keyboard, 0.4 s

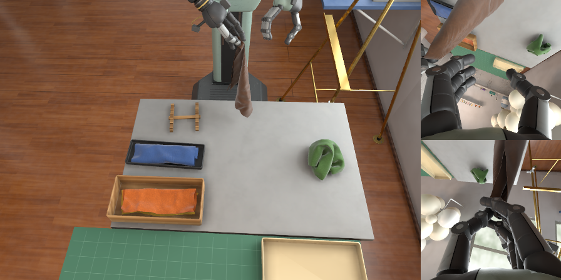R 64 686 829, 64 72 -28, 15 24 96, 0, tips 0 -3 144, 23 -8 143, 0 10 149, -23 -5 143. L 201 693 851, -26 77 -59, 95 30 -2, 54, tips 0 36 145, 23 -35 146, 0 -35 147, -23 -35 147. Base. Camera 1870, -3 84 54, 100 4 0

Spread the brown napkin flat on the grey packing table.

R> a12 r4 s2 i8 e10 l2 L> a9 f15 s6 k4 e6 j2 x3 thumb 0 -2 0 index 0 1 0
